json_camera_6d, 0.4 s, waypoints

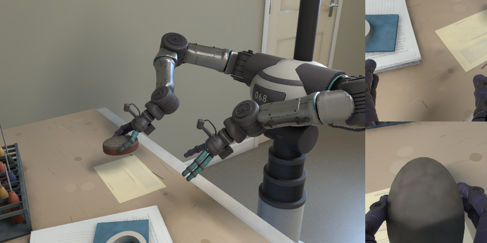R -174 58 942, -73 68 0, -35 -38 86, 57, tips 0 -36 96, 8 31 97, -8 33 97. L 12 96 765, -77 59 22, 0 -35 94, 83, tips 0 50 96, 8 -49 97, -8 -49 97. Camera 513, -1 -92 -40
{"right": {"position": [-0.174, 0.058, 0.942], "rotation": [-0.579, -0.630, -0.517, -0.354, -0.378, 0.856], "gripper": 0.057, "thumb": [0.000, -0.036, 0.096], "index": [0.008, 0.031, 0.097], "middle": [-0.008, 0.033, 0.097]}, "left": {"position": [0.012, 0.096, 0.765], "rotation": [-0.633, -0.725, -0.272, -0.001, -0.351, 0.937], "gripper": 0.083, "thumb": [0.000, 0.050, 0.096], "index": [0.008, -0.049, 0.097], "middle": [-0.008, -0.049, 0.097]}}

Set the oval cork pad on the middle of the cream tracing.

{"right": {"position": [-0.150, 0.109, 0.912], "rotation": [-0.567, -0.608, -0.556, -0.424, -0.363, 0.830], "gripper": 0.042, "thumb": [0.000, -0.019, 0.096], "index": [0.008, 0.019, 0.096], "middle": [-0.008, 0.019, 0.096]}, "left": {"position": [0.012, 0.096, 0.765], "rotation": [-0.632, -0.725, -0.272, 0.000, -0.351, 0.936], "gripper": 0.083, "thumb": [0.000, 0.049, 0.096], "index": [0.008, -0.049, 0.097], "middle": [-0.008, -0.049, 0.097]}}
